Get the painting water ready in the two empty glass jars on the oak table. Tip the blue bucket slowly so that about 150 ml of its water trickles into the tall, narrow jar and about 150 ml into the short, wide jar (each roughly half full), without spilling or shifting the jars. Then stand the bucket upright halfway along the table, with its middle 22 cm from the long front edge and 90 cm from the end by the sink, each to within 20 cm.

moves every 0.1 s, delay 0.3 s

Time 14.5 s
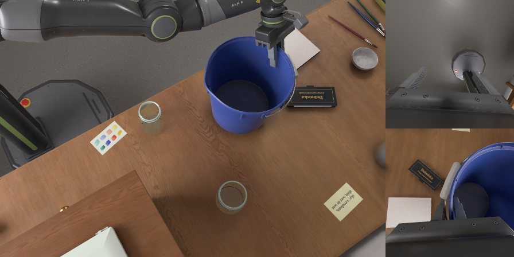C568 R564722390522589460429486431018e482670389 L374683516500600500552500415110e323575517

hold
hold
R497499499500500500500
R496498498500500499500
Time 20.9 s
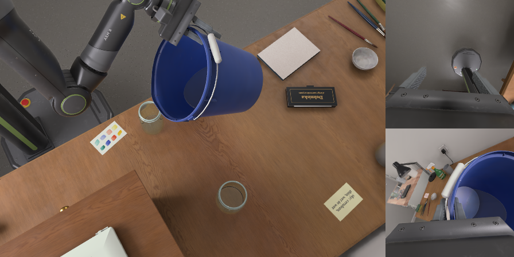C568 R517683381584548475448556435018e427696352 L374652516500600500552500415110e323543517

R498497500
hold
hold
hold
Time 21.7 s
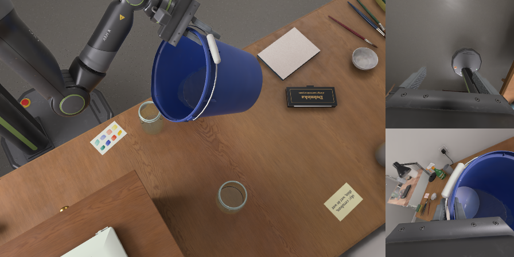C568 R517683381584548475449556435018e426696353 L374652516500600500552500415110e323543517

hold
hold
hold
hold
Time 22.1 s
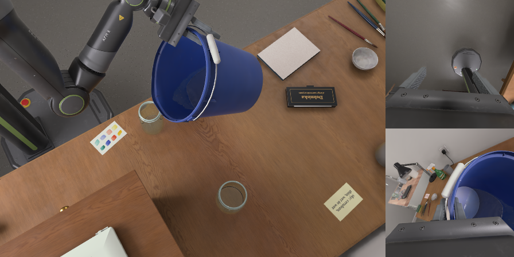C568 R517683381585547475449557435018e425696353 L374652516500600500552500415110e323543517

hold
hold
hold
hold
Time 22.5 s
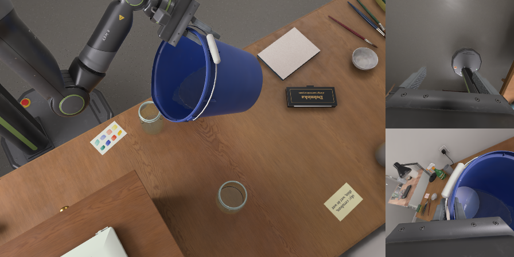C568 R517683381585547475449557435018e425696353 L374652516500600500552500415110e323543517

hold
hold
hold
hold
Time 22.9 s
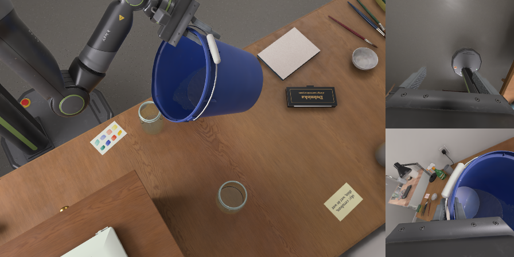C568 R517683381585547475449557435018e425696353 L374652516500600500552500415110e323543517

hold
hold
hold
hold
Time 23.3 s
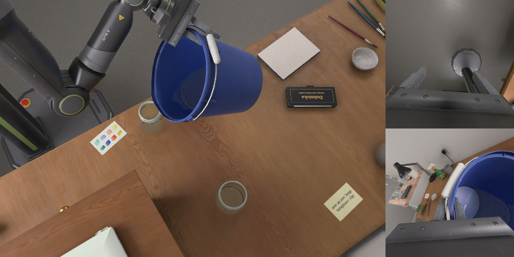C568 R517683381585547475449557435018e425696353 L374652516500600500552500415110e323543517

hold
R497497499499500498500
R496497499499500497500
R494498499499500496500
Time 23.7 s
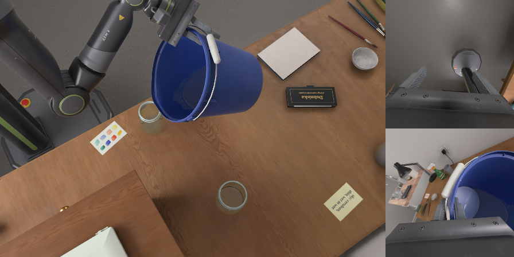C568 R517683381585547475449557435018e425696353 L374652516500600500552500415110e323543517

R492498498499499496500
R491498498499499496500
R491498497499500495500
R490499497499500494500
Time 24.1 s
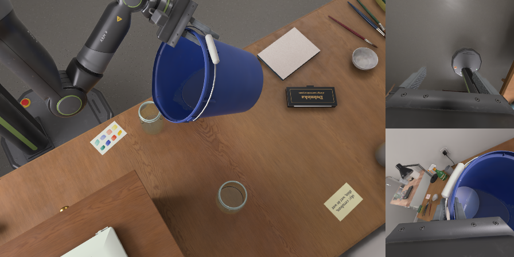C568 R516683381586544475451558435018e423697353 L374652516500600500552500415110e323543517

R490499498499500494500
R490499498500500494500
R490499498500500495500
R491499497499500495500
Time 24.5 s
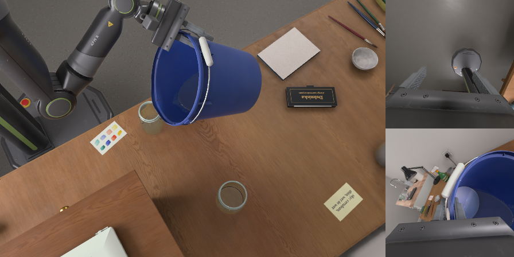C568 R513684380589539476455561435018e415699352 L374651516500600500552500415110e323543517

R493499498499500495500
R494498498
R496497499499500497500
R498497499
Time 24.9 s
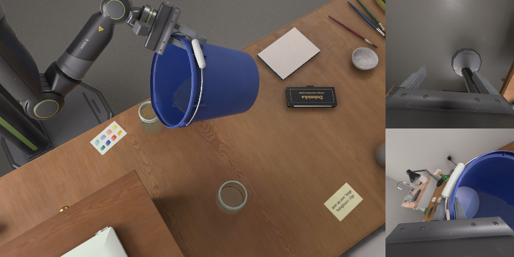C568 R509684379591533476460565435018e408700352 L374652516500600500552500415110e323543517

R498498499
R498497499500500498500
hold
hold
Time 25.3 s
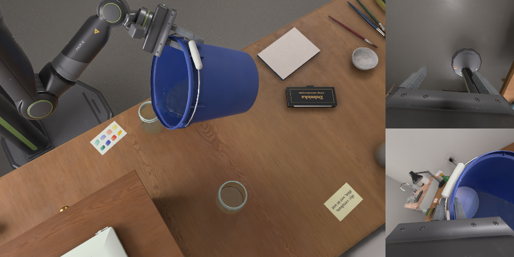C568 R508685378592530476462566435018e404701352 L374652516500600500552500415110e323543517

hold
hold
hold
R498496500
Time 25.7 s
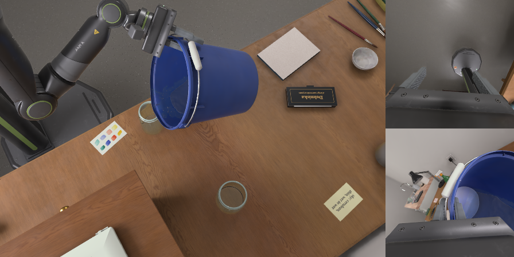C568 R508685378592530476462566436018e404700352 L374652516500600500552500415110e323543517

hold
hold
hold
hold
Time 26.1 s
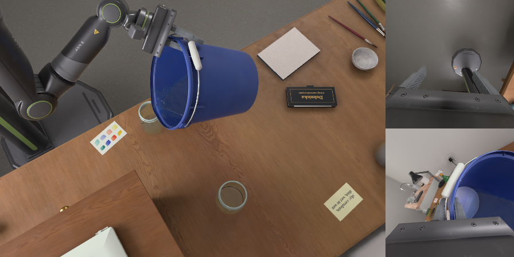C568 R508685378592530476462566436018e404701352 L374652516500600500552500415110e323543517

hold
hold
hold
R498497499499500497500
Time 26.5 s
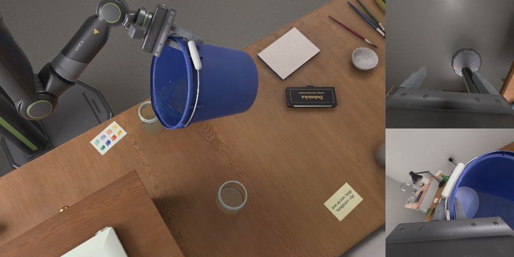C568 R508685378592530476462566436018e404701352 L374652516500600500552500415110e323543517

R497497499
R496498499
R496497499499500497500
R496497498
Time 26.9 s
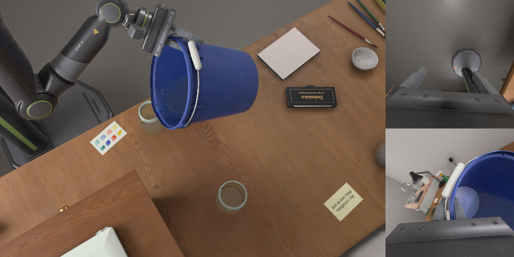C568 R508685378593529476462567436018e404701352 L374652516500600500552500415110e323543517

R496498498499500497500
R496496498
R496496498499500497500
R496496499499500496500
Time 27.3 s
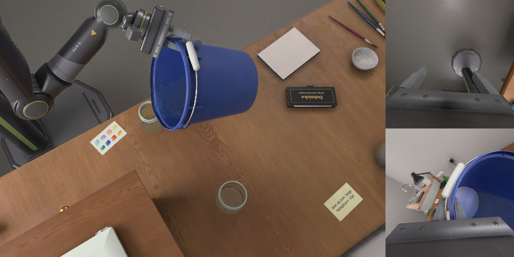C568 R506685378593528476463567436018e402701352 L374652516500600500552500415110e323543517

R496496499499500496500
R496496499500500497500
R496495499500500497500
R496495499
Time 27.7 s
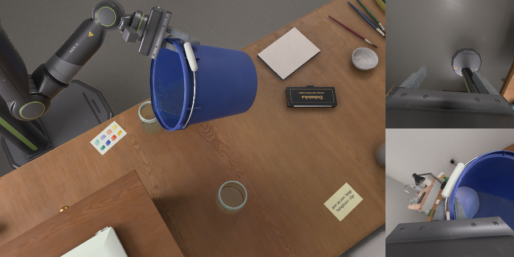C568 R505685378594526476465568436018e399701352 L374652516500600500552500415110e323543517

R497495499499500497500
R497496499499500496500
R497496499
R497496499500500498500
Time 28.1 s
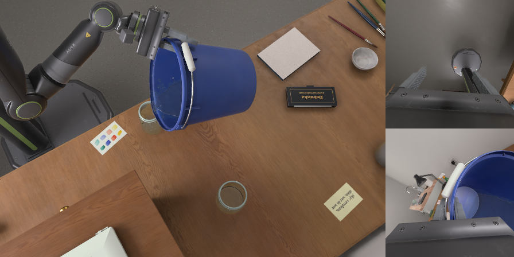C568 R504684377594524477466569436018e398701352 L374652516500600500552500415110e323543517

R497496499
R497496498499500497500
R498496499499500497500
R498496499
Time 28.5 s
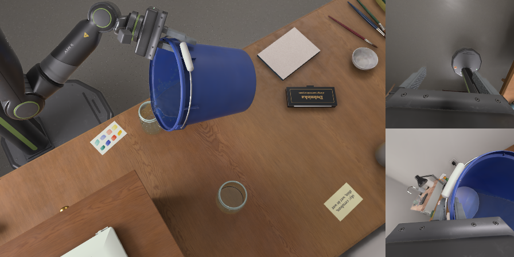C568 R504684377595523477467570437018e396701352 L374652516500600500552500415110e323543517

R498496499499500497500
hold
R498497499
hold
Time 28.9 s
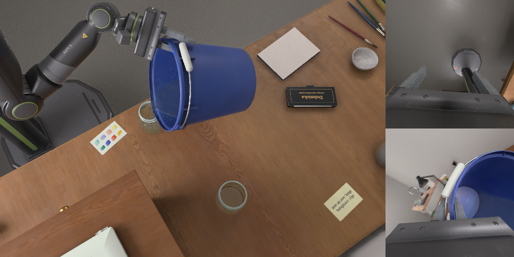C568 R503683377595522477468571437018e395701352 L374652516500600500552500415110e323543517

R498496500
hold
R498496499499500497500
hold
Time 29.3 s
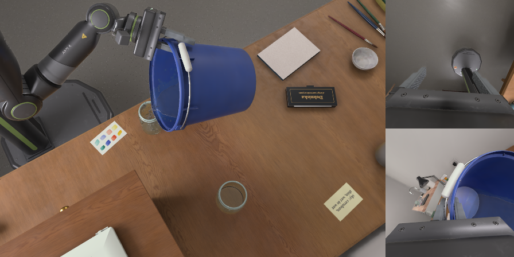C568 R503683377595521477469571437018e395701352 L374652516500600500552500415110e323543517

hold
R498497499500500498500
hold
R498497499
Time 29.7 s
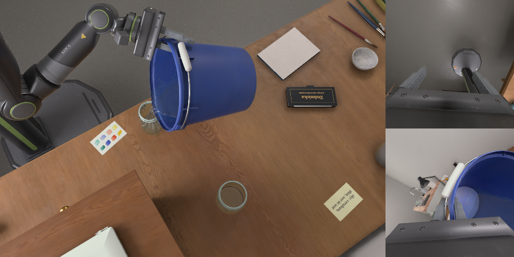C568 R503683377595520477470571437018e394701352 L374652516500600500552500415110e323543517

hold
hold
R498496499
hold
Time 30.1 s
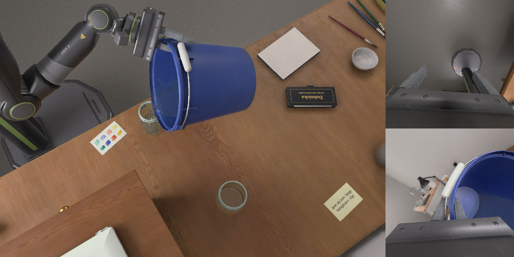C568 R502683377595520477470572437018e394701352 L374652516500600500552500415110e323543517

hold
hold
hold
hold
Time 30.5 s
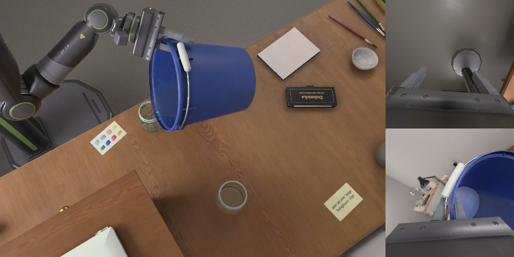C568 R502683377595520477470572437018e394701352 L374652516500600500552500415110e323543517

hold
hold
hold
hold
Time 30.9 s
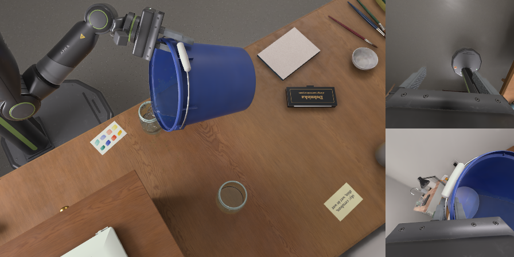C568 R502683377595520477470572437018e394701352 L374652516500600500552500415110e323543517

hold
hold
hold
hold
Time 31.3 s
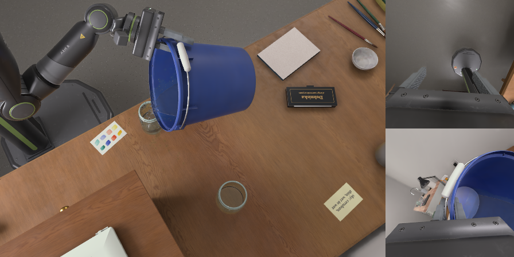C568 R502683377595520477470572437018e394701352 L374652516500600500552500415110e323543517

hold
hold
R499498500
hold
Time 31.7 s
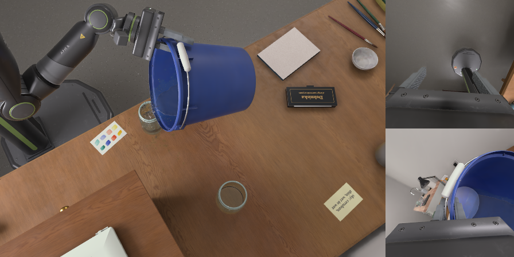C568 R502683377595520477470572437018e394701352 L374652516500600500552500415110e323543517

R500498500499500499500
R502499500499500500500
R504500501498500501500
R506501501498500502500
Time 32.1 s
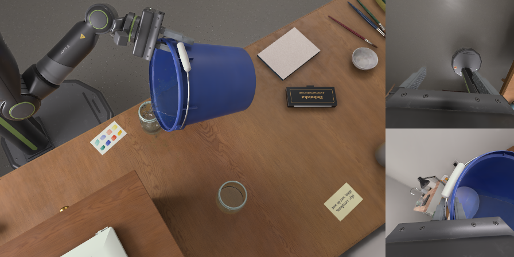C568 R502683377595520477470572437018e394701352 L374652516500600500552500415110e323543517

R508502502498500503500
R509501502497500504500
R510498502497500505500
R511495502497499505500
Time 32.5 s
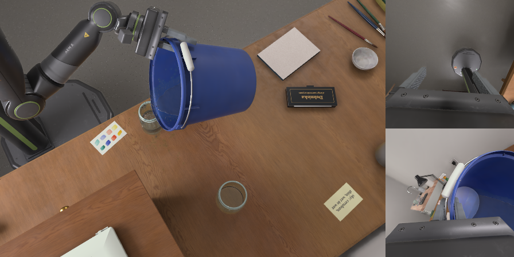C568 R504684377594524477466569436018e398701352 L374652516500600500552500415110e323543517

R511494503497500505500
R511493502497500505500
R510493502497500505500
R508494502497500505500
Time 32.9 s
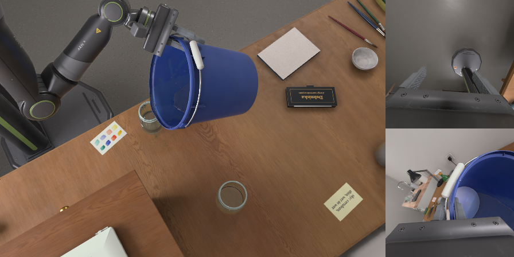C568 R509685379591534476460563434018e408700352 L374652516500600500552500415110e323543517

R506495502497500504500
R505495501498499503500
R503496500498499502500
R502496500498500501500
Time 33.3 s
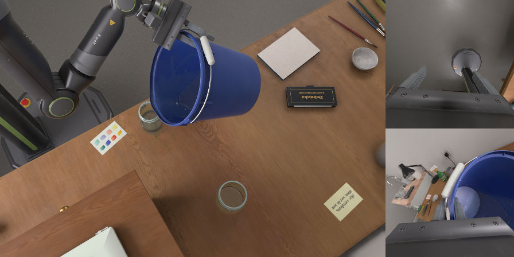C568 R514684380587543475452556432018e420698352 L374652516500600500552500415110e323543517

hold
R499497500499500500500
hold
hold
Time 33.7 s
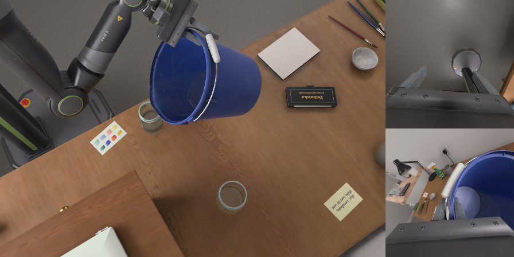C568 R516683381584547474450552431018e425696352 L374652516500600500552500415110e323543517

hold
hold
hold
hold
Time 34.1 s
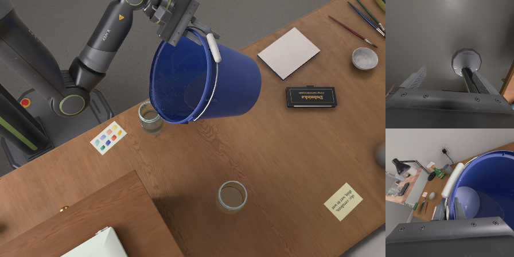C568 R516683381584548474449552431018e426696352 L374652516500600500552500415110e323543517

R499497499
R500497498500501500500
R501497496
R503497494
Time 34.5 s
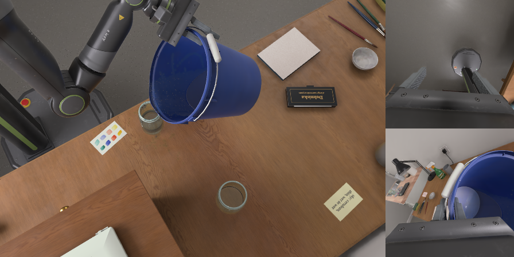C568 R516683381584548474449552431018e426696352 L374652516500600500552500415110e323543517

R506497490
R508497487498501499500
R512497484498502498500
R515497481498502498500
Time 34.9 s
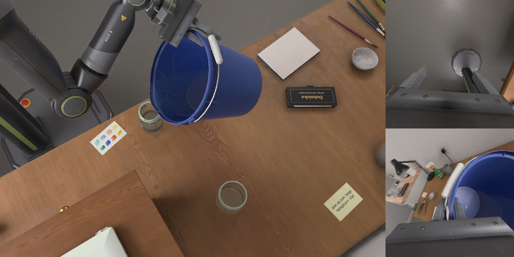C568 R518683379583549474448552432018e428695350 L374652516500600500552500415110e323543517

R519497476499503499500
R521497472499503499500
R525496469498503498500
R527497466498504499500
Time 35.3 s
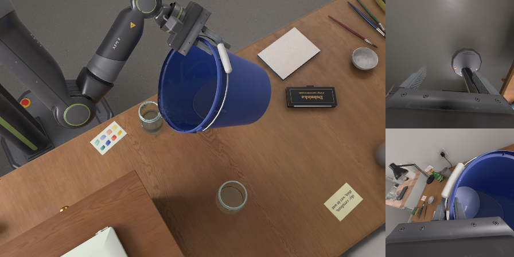C568 R524683373584548472448553433018e433691342 L374652516500600500552500415110e323543517

R528497464498504499500
R530496463498504498500
R531496462498504498500
R531496461499504499500
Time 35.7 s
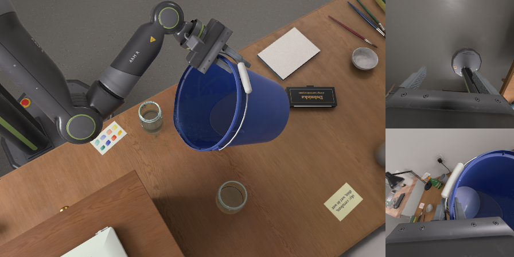C568 R535683360582548469445553436018e440681329 L374651516500600500552500415110e323543517

R531497461499504499500
R530497463498504499500
R529498465498504499500
R527499467499504499500
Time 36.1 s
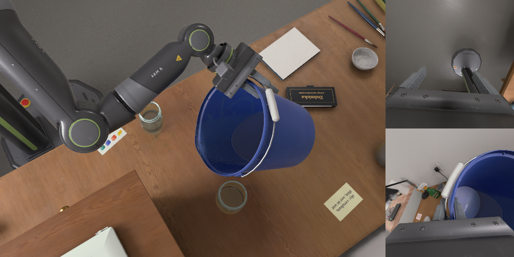C568 R550683343581546464442554439018e447670321 L374651516500600500552500415110e323543517

R524501470499504499500
R522501473498503499500
R518502477498503500500
R515502481 L496500501
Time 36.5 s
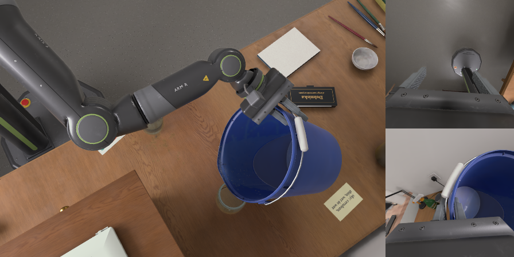C568 R565684327579545459439555443018e453664321 L374651516500600500552500415110e323544517

R512502485499502500500
R509500489
R505500493
R502499496
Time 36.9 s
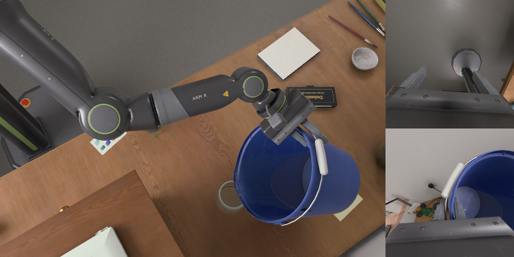C568 R574687316578545456437555445018e459661325 L374651516500600500552500415110e323544518

R500498498499501499500
hold
hold
hold
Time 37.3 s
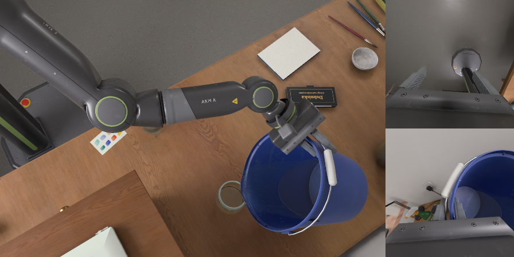C568 R578688311577545455436555446018e462659328 L374652516500600500552500415110e322544518

hold
hold
R497495501
hold
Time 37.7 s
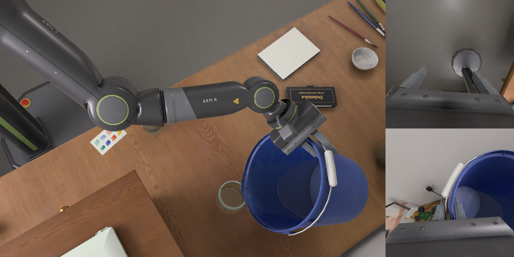C568 R579689311577545454436555447018e463659329 L374652516500600500552500415110e322544518

R497495501
R497496501
hold
hold
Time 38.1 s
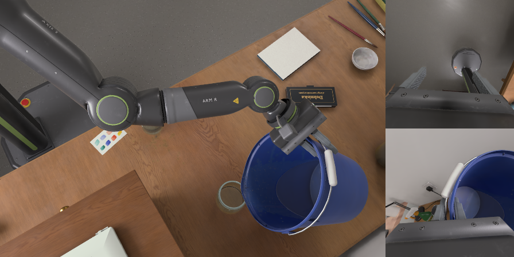C568 R579688311577545454436555447018e463659329 L374651516500600500552500415110e323544518

hold
R496496500
R495496501499500498500
R495496501499500497500
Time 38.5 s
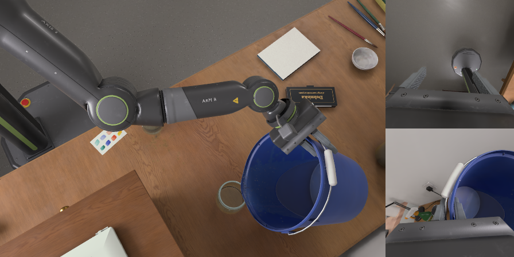C568 R578688311577545454436555447018e463659329 L374652516500600500552500415110e323544518

R494496501499499496500
R493497500499499496500
R492497500498500496500
R492497500498500496500
